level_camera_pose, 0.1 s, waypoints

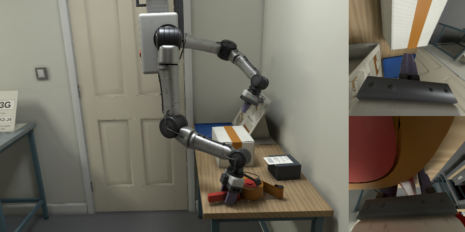R 189 660 1052, -29 96 -5, 18 0 -98, 50. L 367 441 1565, -47 88 -1, -88 -47 -1, 0. Base. Camera 680, -1 28 96, 100 4 0
R547665513471596495518500402050 L592610641453588499412453499000 B500500500

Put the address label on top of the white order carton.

L592610641453588500412453499000
